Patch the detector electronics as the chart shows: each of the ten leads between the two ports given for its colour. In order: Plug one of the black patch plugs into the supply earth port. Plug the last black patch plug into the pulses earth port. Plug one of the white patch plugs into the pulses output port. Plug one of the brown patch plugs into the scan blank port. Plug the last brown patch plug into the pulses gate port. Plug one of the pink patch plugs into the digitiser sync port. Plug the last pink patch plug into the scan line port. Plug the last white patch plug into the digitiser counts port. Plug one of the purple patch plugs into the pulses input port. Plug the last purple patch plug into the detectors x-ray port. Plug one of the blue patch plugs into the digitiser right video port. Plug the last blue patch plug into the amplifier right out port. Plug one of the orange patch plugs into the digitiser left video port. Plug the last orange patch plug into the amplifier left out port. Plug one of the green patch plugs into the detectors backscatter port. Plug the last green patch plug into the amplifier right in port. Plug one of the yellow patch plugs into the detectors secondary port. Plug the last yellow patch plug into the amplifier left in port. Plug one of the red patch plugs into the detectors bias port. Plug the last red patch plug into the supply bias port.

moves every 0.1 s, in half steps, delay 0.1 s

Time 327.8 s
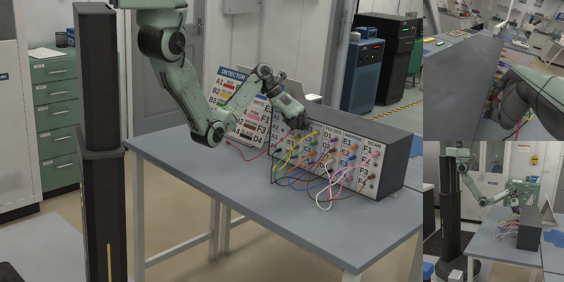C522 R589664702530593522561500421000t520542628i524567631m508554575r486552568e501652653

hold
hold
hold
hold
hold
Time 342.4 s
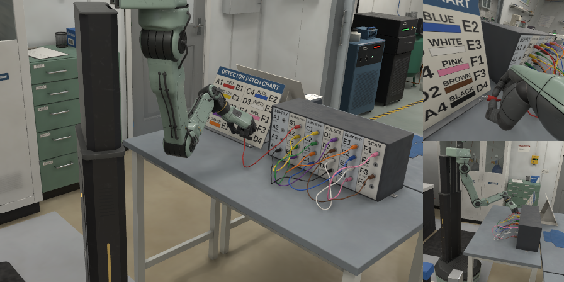C522 R541688742516591538595495470001t522540629i525566630m508554576r487551567e476661646

R559446418495528488500
R559448418492532488500
R555448424488540489500
R551448431484548491500
R541454447483554493500
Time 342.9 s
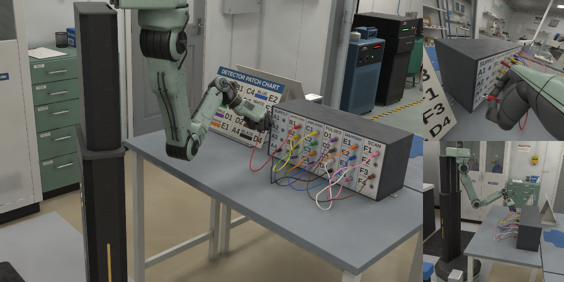C522 R558673718534590526583484446001t522540629i525566630m508554575r487552567e479661644

R532462464485554498500
R524474484487540501500
R517486498491526502500
R510494502496514501500
hold
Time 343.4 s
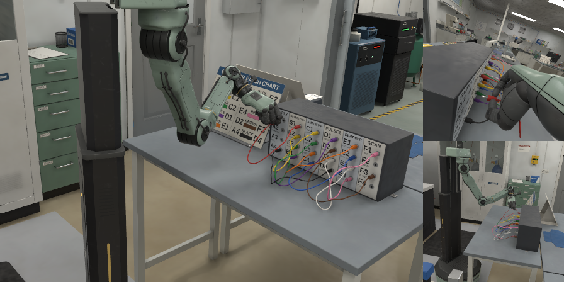C522 R566664709541591500555475420001t522540629i525566630m508554575r487552567e488653659

R501498501
hold
R500500500
hold
hold
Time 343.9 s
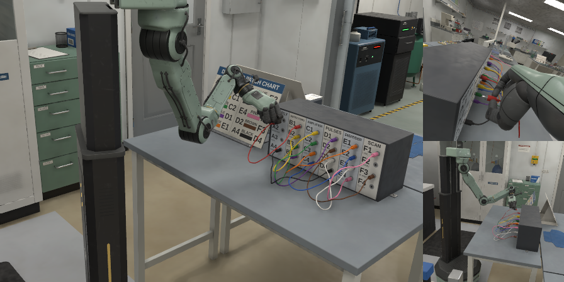C522 R567664709541591499553475419001t522540629i525566630m508554575r487552567e489652661

hold
hold
R507500505499500501500t500510495i502491495m500500501
R515500511499498501500t501515493i503486492r500499501
R518500514500498503500t501516492
R515500514500498503500t501515493
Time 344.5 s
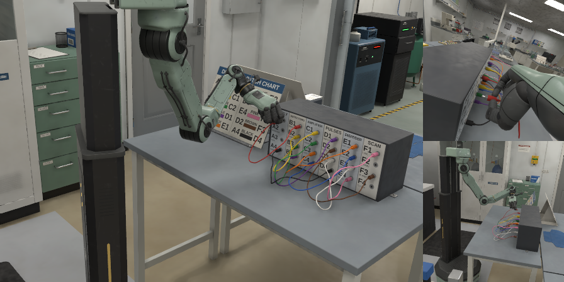C522 R568664710540591498554474420001t522540629i525566630m508554576r487552567e489651662

R512498511t500510496i502490495m500500499r500501499
R509498508t500507497i502492496
R508498506
R508500506i501492496
R508500506
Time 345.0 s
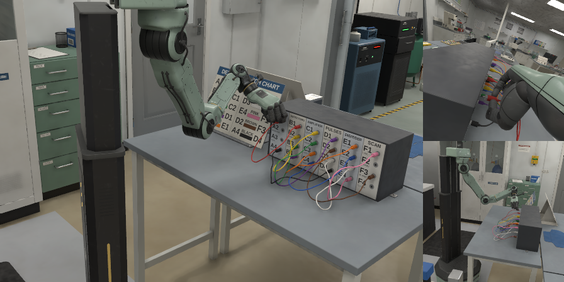C522 R572664714539592498555475420001t522540629i526566631m508554575r487552567e492649665

R507500505
R503500503
R501500504
R502500506t501509496
R502500506i502491495
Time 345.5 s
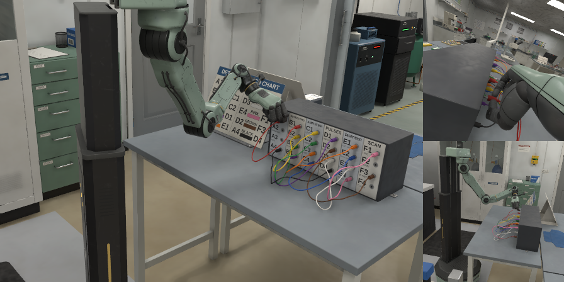C522 R573664714539592498555475420001t522540629i525566631m508554575r487552567e493648665

R504500507t501511495i502489494
R505500506t501512494i502488493
R505500506t502514493i503486492
R507500507t502515493i503485491
R509500510t502516492i503484490
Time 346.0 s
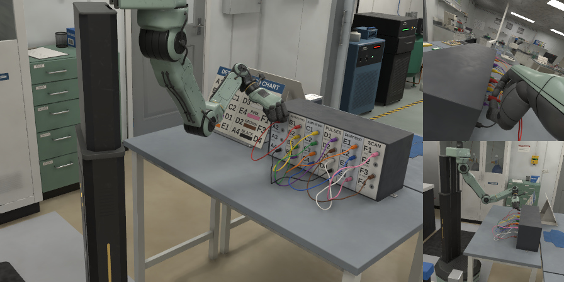C522 R573664715539592498555475420001t522541629i525566631m508554575r487552567e493647666

R509500510
R511500512
R512500513
R510500515
R510502515
